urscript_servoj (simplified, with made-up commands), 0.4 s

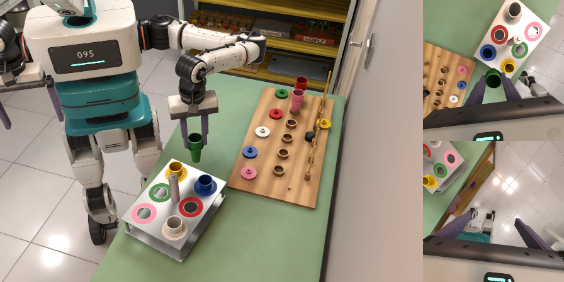R joints 131 41 -95 113 -53 98 -107, 341 -150 317, 0 0 -100, 0 -100 0, 128. L joints 94 57 -74 109 98 -108 53, 421 277 214, 0 1 -100, 0 -100 -1, 43. Torso joints 399. Base. Camera 1232 155 1055, -68 14 -72, 21 98 -1
right: servoj([2.2784, 0.7114, -1.6631, 1.9678, -0.9332, 1.7069, -1.8663])
right: rq_move(0)
left: servoj([1.6354, 0.9988, -1.2928, 1.8939, 1.7140, -1.8805, 0.9236])
left: rq_move(169)
set_torso([0.399])
set_base([0.000, 0.000, 0.0000])

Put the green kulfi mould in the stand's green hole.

right: servoj([2.2784, 0.7117, -1.6627, 1.9671, -0.9323, 1.7070, -1.8668])
left: servoj([1.6944, 0.7087, -1.4066, 1.7144, 1.6985, -1.7982, 1.0291])
left: rq_move(177)
set_base([0.000, 0.000, -0.0002])
